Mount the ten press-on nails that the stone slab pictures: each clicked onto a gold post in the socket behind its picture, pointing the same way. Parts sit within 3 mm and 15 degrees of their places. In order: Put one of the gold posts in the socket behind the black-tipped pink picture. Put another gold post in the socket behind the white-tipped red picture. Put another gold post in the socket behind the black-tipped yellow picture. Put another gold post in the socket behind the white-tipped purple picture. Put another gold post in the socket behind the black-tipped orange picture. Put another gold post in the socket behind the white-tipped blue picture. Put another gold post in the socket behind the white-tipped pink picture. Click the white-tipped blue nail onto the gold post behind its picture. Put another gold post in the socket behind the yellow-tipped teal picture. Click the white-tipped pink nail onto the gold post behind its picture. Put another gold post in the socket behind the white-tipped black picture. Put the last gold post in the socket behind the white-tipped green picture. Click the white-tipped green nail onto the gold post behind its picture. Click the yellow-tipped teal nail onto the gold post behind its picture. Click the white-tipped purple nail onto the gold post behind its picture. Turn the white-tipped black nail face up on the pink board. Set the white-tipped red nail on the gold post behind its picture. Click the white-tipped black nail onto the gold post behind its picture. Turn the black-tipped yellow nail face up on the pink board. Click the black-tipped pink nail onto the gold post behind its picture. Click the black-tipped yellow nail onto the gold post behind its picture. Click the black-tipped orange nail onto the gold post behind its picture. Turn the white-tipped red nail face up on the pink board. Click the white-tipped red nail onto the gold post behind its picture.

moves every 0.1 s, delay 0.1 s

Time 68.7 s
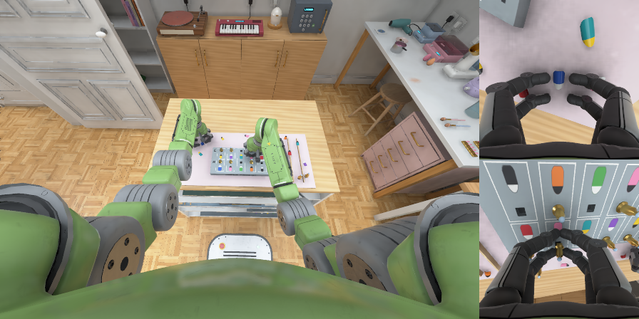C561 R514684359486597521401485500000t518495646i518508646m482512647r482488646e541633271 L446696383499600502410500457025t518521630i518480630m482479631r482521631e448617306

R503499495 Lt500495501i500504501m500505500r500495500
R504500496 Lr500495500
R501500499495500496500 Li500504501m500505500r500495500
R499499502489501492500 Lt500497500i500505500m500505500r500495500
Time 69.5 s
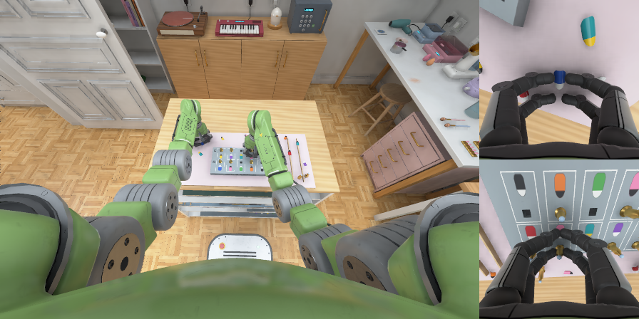C561 R515683359499600504400499502000t518495646i518508646m482512647r482489646e536626284 L446696383499600503410500457012t518514630i518487630m482489631r482511631e449616306

Lt500501500i500500501m500505500r500495500
Lt500499499i500502499m500501499r500499499
Lt500497498i500505497m500503497r500497497
Lt500495497i500507496m500506495r500494495
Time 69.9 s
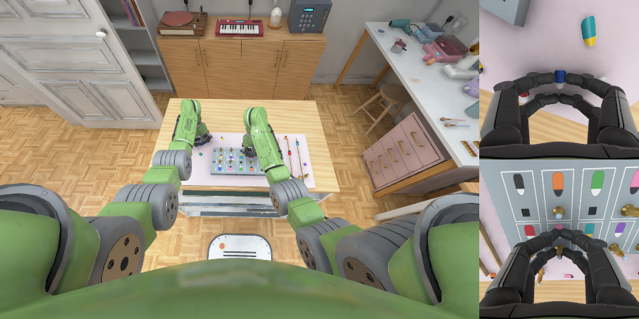C561 R514684359501600502400501503000t518495646i518508646m482512647r482489646e535626284 L446696383499600503410500457012t518515630i518487630m482493631r482507631e448616306

L500499497t500494498i500508497m500507496r500493496
L500497497i500509497
L500493498i500509496
L501490499t500494497
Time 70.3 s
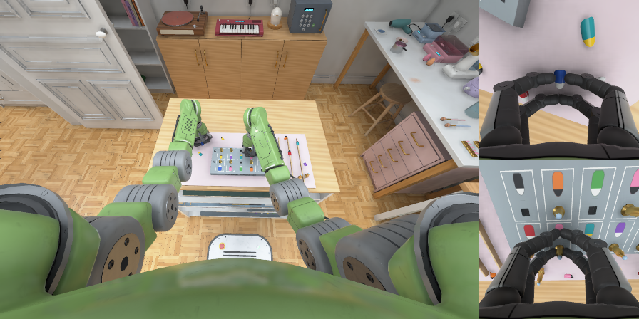C561 R514684359501600502400501503000t518495646i518508646m482512647r482489646e536626284 L446695383499600502410500457011t518514631i518487631m482494629r482506629e448617305

L501492498
L501496498
hold
hold
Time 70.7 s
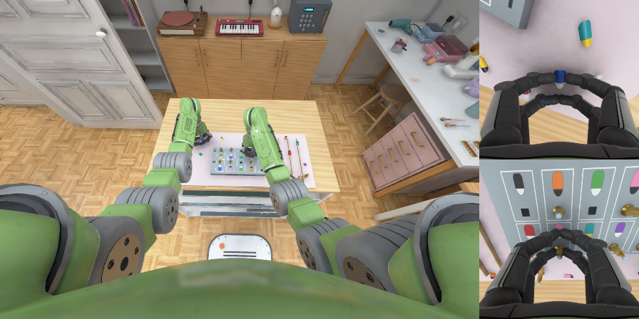C561 R514684359501600502400500503000t518495646i518508646m482512647r482489646e536626284 L446693383499600503410500457011t518514631i518487631m482494629r482506629e449617305

R500501500 L502487497500501500500
R500502500 L504476495500502500500
R500503499t500498500i500500499m500496499r500503499 L508472491500504500500
R501503498t500491500i500506500m500501499r500498499 L512477486499506500500
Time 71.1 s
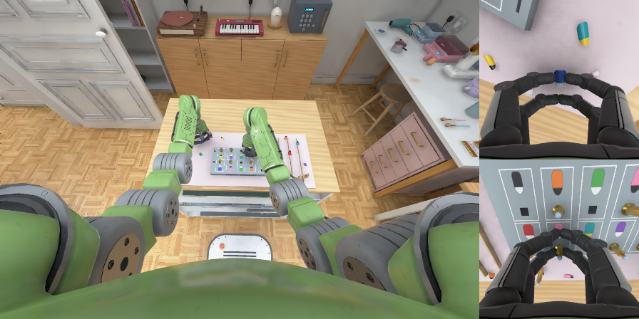C561 R514685359501600502400501503000t518495646i518508646m482512647r482489646e536626284 L447688382499600503409500458011t518514631i518487631m482494629r482506629e449618303

Rt500487500i500510501m500505500r500494500 L517485481499508500500
Rr500494500 L521493477499510500500
Rm500505501 L526497472499513500500
R500496500m500502500 L529497470498515500500
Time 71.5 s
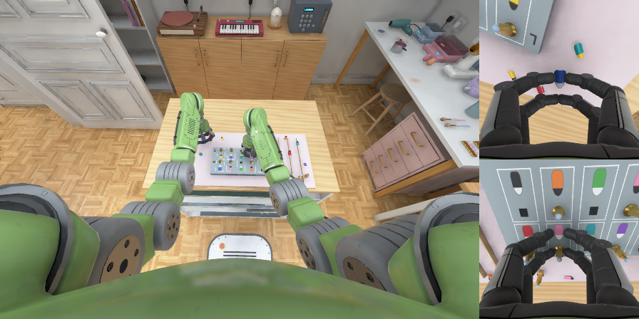C561 R514686359501600502400500502018t518483646i518517647m482516647r482483646e536626284 L454682374499600503405500470011t518514631i518487631m482494629r482506629e452623294

R502486503500501500500t500500501i500501500 L531496468498515500500
R505476508500503500500 L530496468499515500500
R513470522500507500500t500501500 L528497470499514499500
R521471535500511500500t500500499 L525497473498513499500
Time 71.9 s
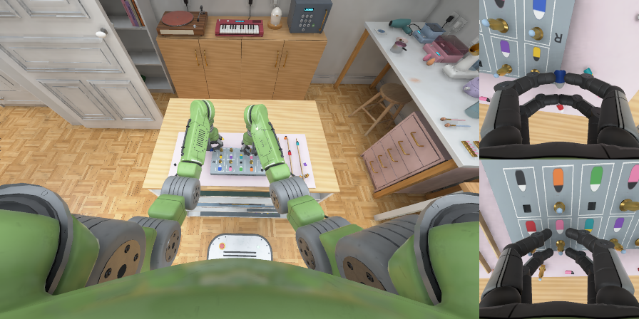C561 R515679362501600501400500505020t518482647i518518647m482518647r482482646e536622288 L466680362499600502400499491011t518514631i518487631m482494629r482506629e456627284

R525486543499513500500 L520498479498510500500
R524504542499512501500t500499500 L516499484499508500500
R517514530499509501500 L511499489499505500500
R510513515500505500500 L507498492500503500500
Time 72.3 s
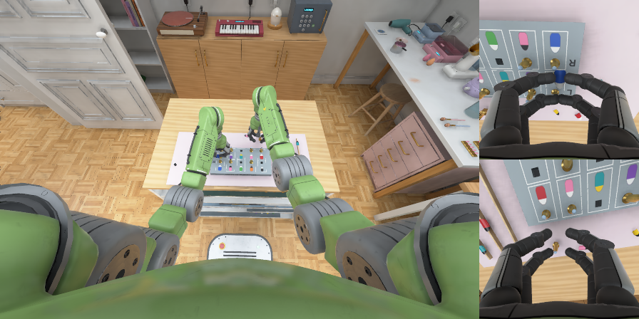C561 R525676379500600499402500522020t518482646i518518647m482518647r482482646e538612304 L474680354500600500400500505011t518514631i518487631m482494629r482506629e458628278

R504508504501502500500
L500499496500501499500
hold
hold
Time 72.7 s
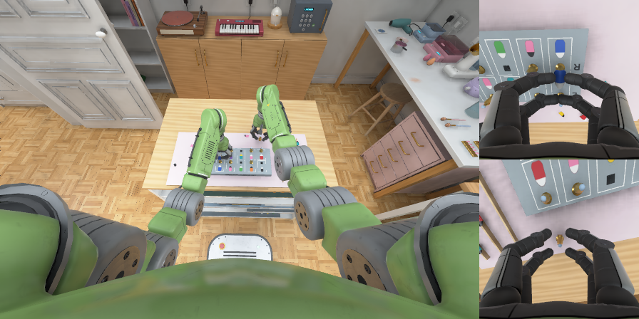C561 R526679381500600499403500525020t518481646i518518647m482518647r482482646e538611305 L475679352500600500400500507011t518514631i518487631m482494629r482506629e458629277

hold
hold
hold
L500499499
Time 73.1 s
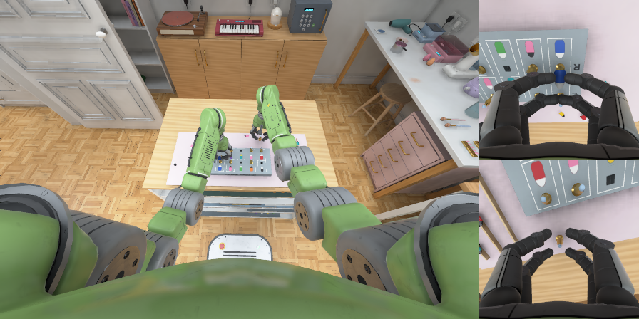C561 R526679381500600500403500525020t518481646i518518647m482518647r482482646e538612305 L475680352500600500400500507011t518514631i518487631m482494629r482506629e458629278

hold
hold
hold
hold
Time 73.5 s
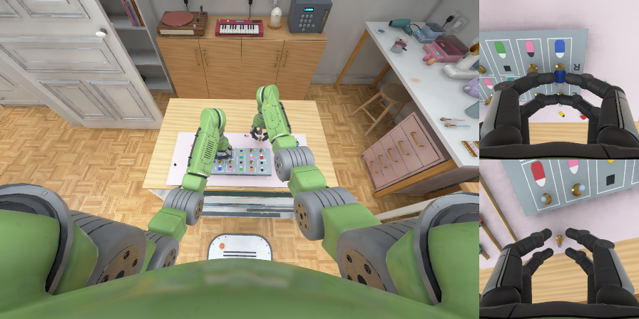C561 R526679381500600500403500525020t518481646i518518647m482518647r482482646e538612305 L475680352500600500400500507011t518514631i518487631m482494629r482506629e458629278

R499500499
L500500499
hold
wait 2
R500512498500501500500 L500501499
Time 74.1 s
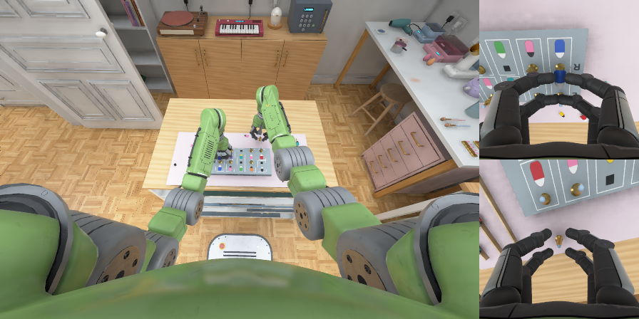C561 R526679381500600500403500525020t518481646i518518647m482518647r482482646e538612305 L475680352500600500400500507011t518514631i518487631m482494629r482506629e458629278

R500523498 L500503499500499500500
R500524497500501500500 L499505500
R499514499t500502500i500497500m500497500r500502500 L500506500
R500507498t500505500i500495500m500495500r500505500 L500507499
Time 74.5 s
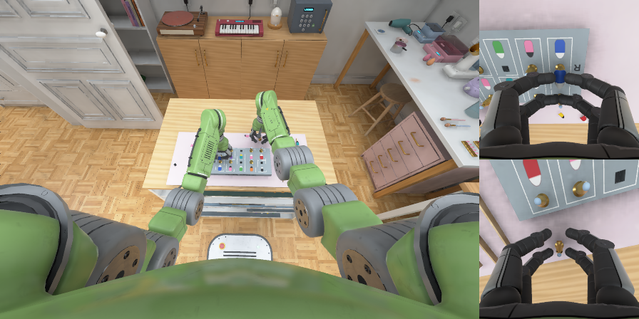C561 R526687381500600499403500526020t518482646i518518647m482518647r482482646e538612306 L475681353500600500400500506011t518514631i518487631m482494629r482506629e458629278

Ri500495500 L500509498
Rt500505500i500495500m500495500r500505500
R500499500t500505500i500495500m500495500r500505500 L500506498t500497499i500505498m500503498r500496498
Ri500495500m500495500r500505500
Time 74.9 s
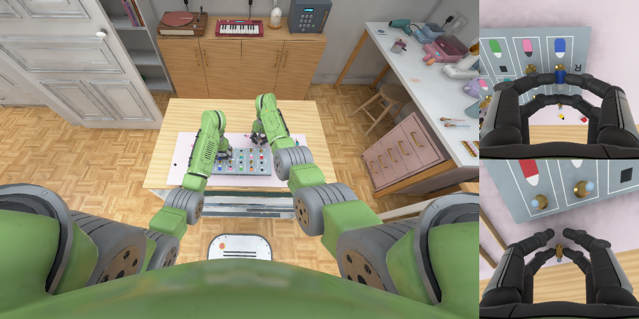C561 R526688381500600500403500526010t518487646i518513647m482513647r482486647e538613306 L475682353500600500400500507010t518514630i518488629m482494629r482506629e458629279

Rt500505500i500494500m500500499r500500499
Rt500505500i500494500m500500499r500500499
R500499499
R500495499t500501499i500497498m500495499r500505499
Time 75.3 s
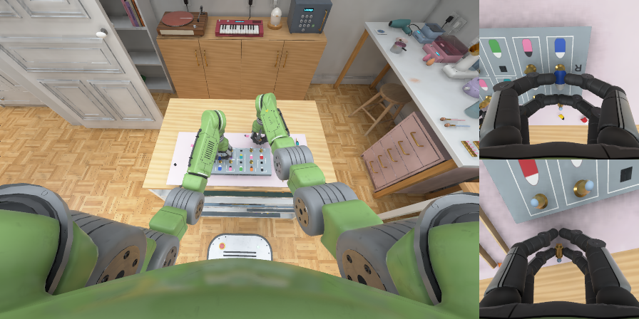C561 R526688381500600500403500526000t518493647i518507647m482513647r482486647e538612306 L475682353500600500400500506010t518514629i518488629m482494629r482506629e458629279

R500490499t500502498i500495497m500493498r500507498
R500484499
R500482499
R500487500
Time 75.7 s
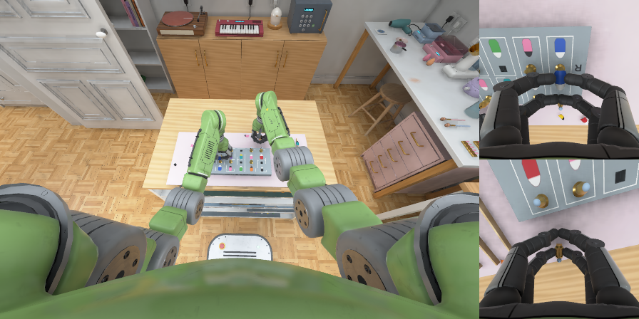C561 R526684381500600500403500526000t518493646i518506646m482512647r482487647e538613305 L475682353500600500400500506010t518514629i518488629m482494629r482506629e458629279

R500495499
hold
hold
L499507497496500501500
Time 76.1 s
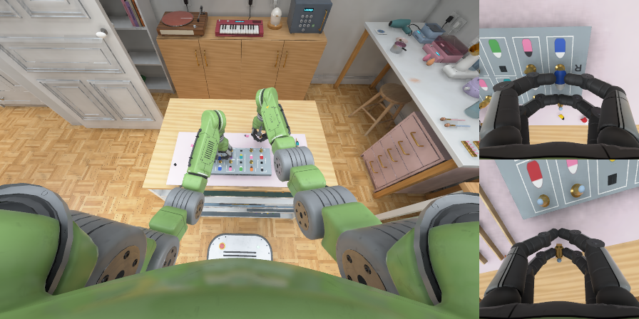C561 R526682381500600500403500526000t518493646i518506646m482512647r482487647e538612305 L475682353500600500400500506010t518514629i518488629m482494629r482506629e458629279

L499509497493500501500
L499511497493500501500
L499511497496500500500
L499510497498500500500i500505500r500497498
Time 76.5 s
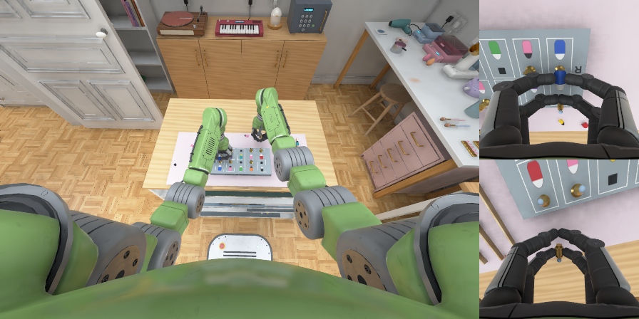C561 R526682381500600500403500526000t518493646i518506646m482512647r482487647e538612305 L475684353499600492400500506010t518514629i518487628m482494629r482506629e458627283

hold
hold
hold
L499504497502500500500
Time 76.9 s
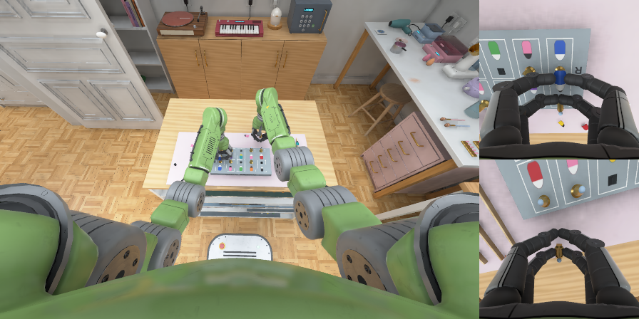C561 R526682381500600500403500526000t518493646i518506646m482512647r482487647e538612306 L475684353500600492400500506010t518514629i518487628m482494629r482506629e458627284

L500500497503500500500
L500498497
L500498498i500504500m500503499r500497499
L500499498501500500500t500499499i500501499m500501500r500499500
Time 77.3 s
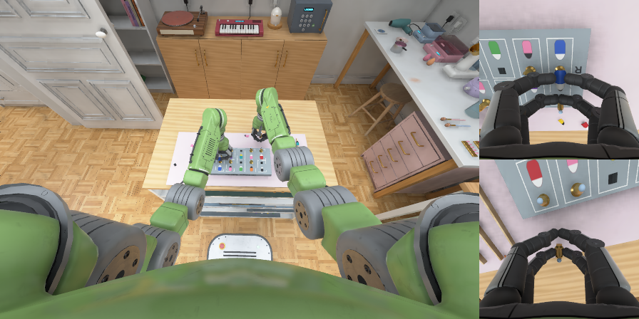C561 R526682381500600500403500526000t518493646i518506646m482512647r482487647e538612305 L475683353500600494400500506010t518514630i518488630m482494629r482506629e458628281

L500499498t500501499i500499499m500499500r500501500
Lt500502499i500498499m500499500r500501500
Lt500503499i500497499m500498499r500502499
Lt500503500i500497500m500497500r500503500
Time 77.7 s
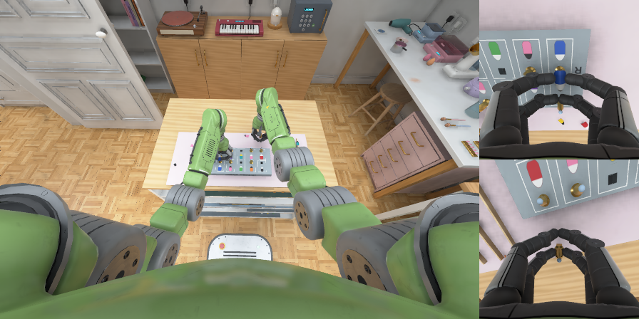C561 R526682381500600500403500526000t518493646i518506646m482512647r482487647e538612305 L475683352500600495400500506013t518516629i518486629m482492630r482508630e458628281

Lt500505500i500493500m500492500r500508500
Lt500503501i500492501m500490501r500510501
Li500495501r500509501
Lt500500501i500500501m500495501
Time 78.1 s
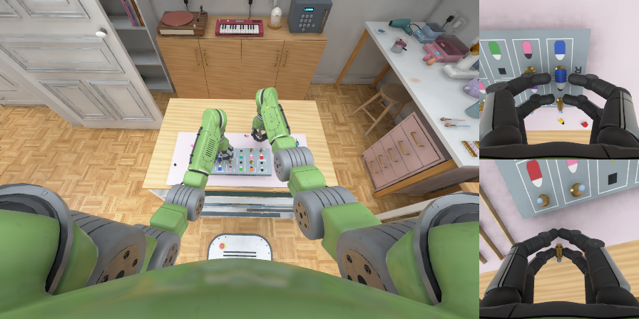C561 R526682381500600500403500526000t518493646i518506646m482512647r482487647e538612305 L475683352500600495400500506024t518520630i518480629m482484630r482515630e458628280

hold
hold
Lm500499500
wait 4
L500498499
L500496499
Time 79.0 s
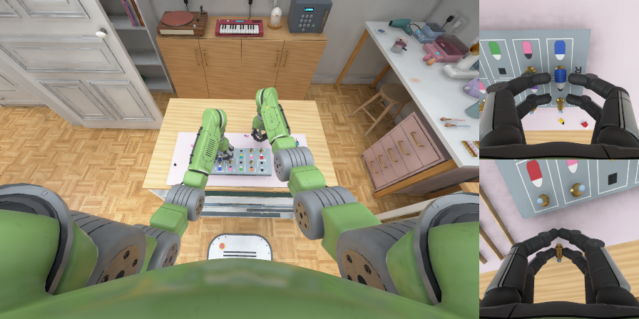C561 R526682381500600500403500526000t518493646i518506646m482512647r482487647e538612305 L475683352500600495400500506023t518519630i518481630m482481630r482519631e458628281

L500491499
R499497498 L498488499
R493488492502498501500 L492491504
R484478484505494502500 L483497510501501500500
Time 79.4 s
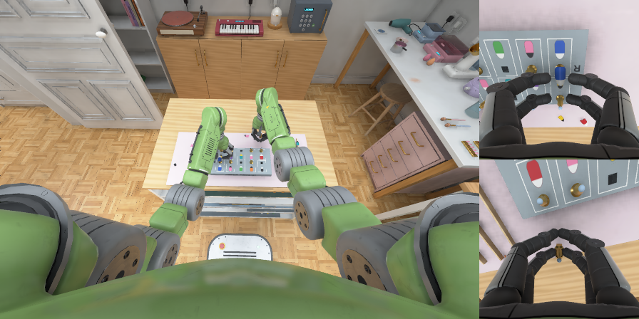C561 R525681381500600500403500526000t518493646i518506646m482512647r482487647e538613303 L475680353500600495400500506023t518519630i518481630m482481630r482519631e458627281

R471476470509489505500 L469502520502501500500
R460482459512485507500 L456503529503501500500
R455504454513484507500 L446503535503500500500
R458523459512485506500 L443504538504500500500
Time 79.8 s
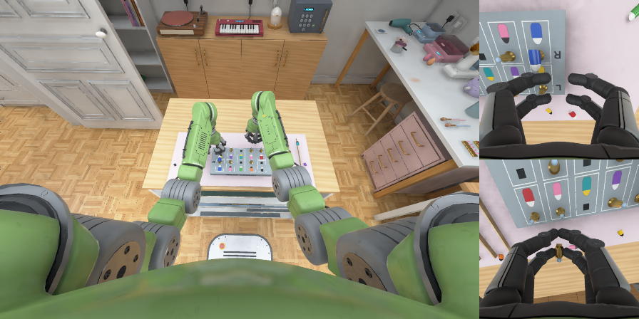C561 R512673369491599513401490509000t518493646i518506646m482512647r482487647e536626284 L461681363500600497400500508023t518519630i518481630m482481630r482519631e453624289

R470528471509489504500 L444510538504501500500
R484519484505494502500 L449515535504501500500
R494509494502497501500 L461516526
L475513517503500500500
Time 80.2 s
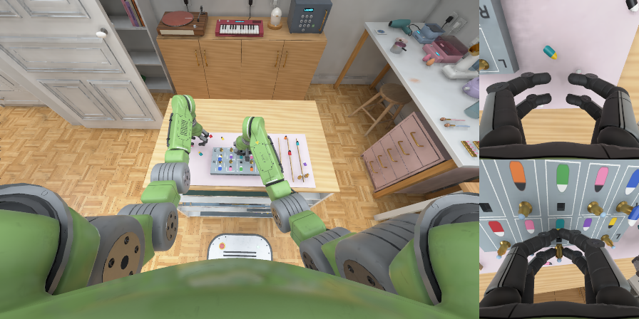C561 R502682359485596523401486495000t518493646i518506646m482512647r482487647e537633273 L439686378501600501400500508023t518519630i518481630m482481630r482519631e445619301

L488507507
R501499498
L501499498
hold
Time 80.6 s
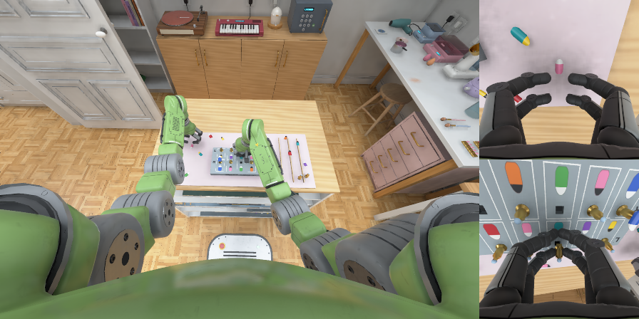C561 R502683359485596522401486494000t518493646i518506646m482512647r482487647e537633272 L434688381501600503400501508023t518519630i518481630m482481630r482519631e443618302

hold
hold
Rt500502499i500497498
hold
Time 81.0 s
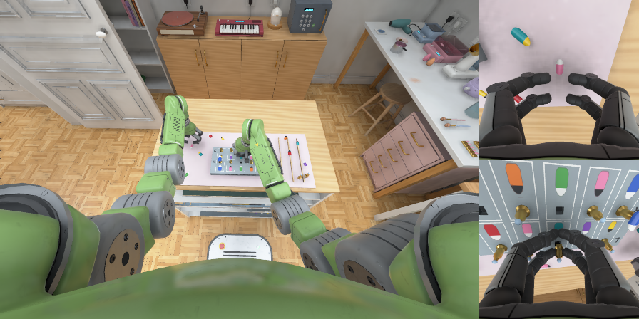C561 R502683359485596522401486494000t518493646i518506646m482512647r482487647e537633273 L435689381501600503400500508023t518519630i518481630m482481630r482519631e443618302

hold
R501501498 L500510499
R501503498500501500500i500496499 L500520499
R501503498 L501520499
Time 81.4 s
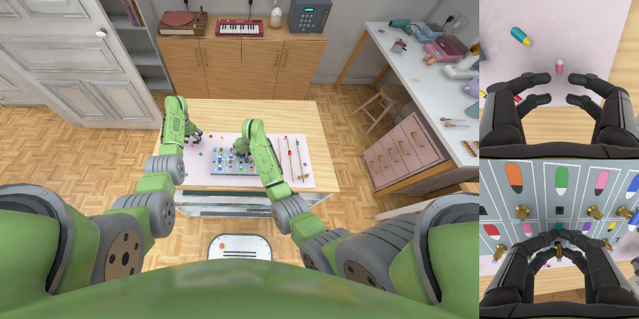C561 R502683359485596522401486494000t518493646i518506646m482512647r482487647e537633273 L435692381501600503400500508023t518519630i518481630m482481630r482519631e443618303

R502501497 L501511500
R503500495 L501504499
R504500494499500500500 L500501498500501500500t500497501i500502501m500503500r500497500
R502499498495500496500i500496498 Lt500496501i500504501m500505500r500495500
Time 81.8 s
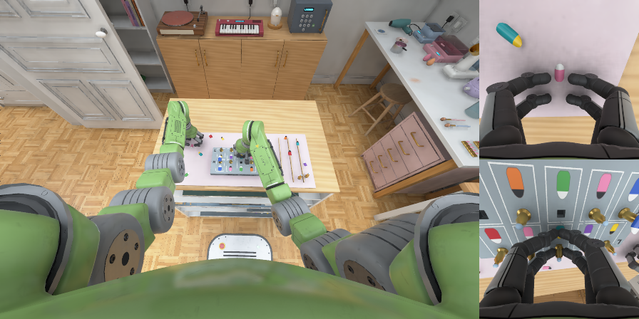C561 R502684358485596522401486495000t518493646i518506646m482512647r482487647e538634271 L435696381500600503400500508022t518519630i518481630m482481630r482519631e443617304

R499498502490501492500 Lt500496501
R496498505487501490500 Lt500496500i500505500m500505500r500495500
R496499505487501490500 Li500505500m500505500r500495500
R497500504491501493500 Lt500497500i500505500m500505500r500495500
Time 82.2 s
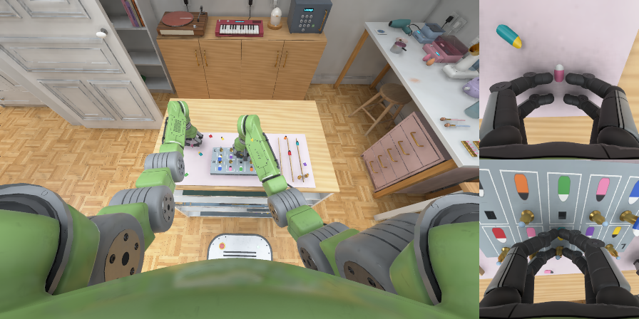C561 R502684358495600509400495497000t518493646i518505646m482512647r482487647e532627283 L434696381500600503400500509014t518515630i518485630m482486631r482514631e443617304

R498500503 Lt500497500i500505500m500505500r500495500
Lt500497500i500505500m500505500r500495500
Ri500497498 Lt500496500i500505500m500505500r500495500
Lt500501500i500501500m500501500r500499500
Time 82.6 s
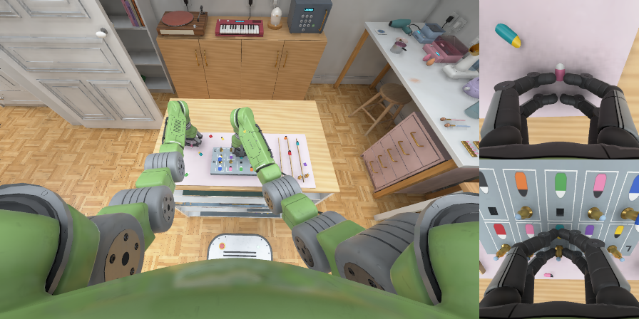C561 R501684359500600503400500498000t518493646i518505646m482511647r482487647e530625286 L434696381500600503400500509009t518513631i518488631m482492631r482508631e443617304

L501502498t500498499i500503498m500502498r500497498
Ri500497499 Lt500496497i500507496m500505496r500495496
Lt500495497i500508496m500507495r500493495
L501499498
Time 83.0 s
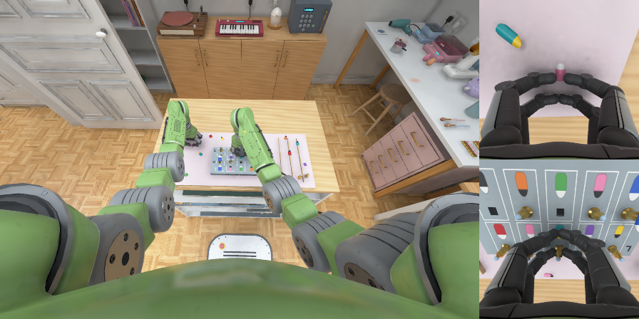C561 R501684360500600503400500498000t518493646i518506646m482511646r482487647e530625286 L434696381501600503400500509009t518513630i518489630m482494629r482506630e443617305

Ri500496498 L501496498t500494498i500509496m500507497r500493497
L501492498
L500490499
Ri500496499 L500492498
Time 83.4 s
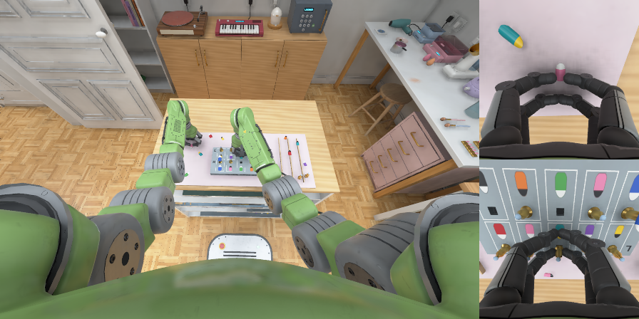C561 R501684359500600503400500498000t518493646i518506646m482511646r482487647e531625285 L435694381501600503400500509008t518513631i518489631m482494630r482506630e443618303

hold
hold
hold
R501497499
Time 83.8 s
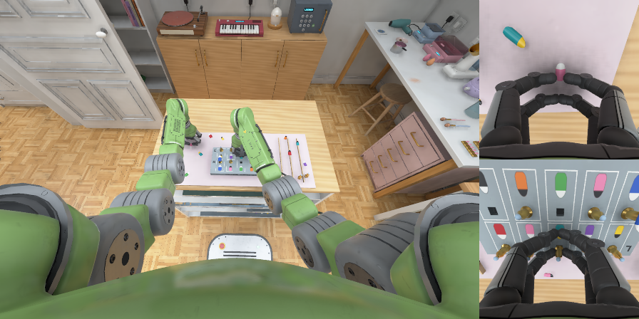C561 R501684359500600503400500498000t518493646i518506646m482511646r482487647e531625285 L434693381501600503400500509008t518513631i518489631m482494630r482506630e443618303

R501494499 L501499499
R501491499
R502489500
R506484505
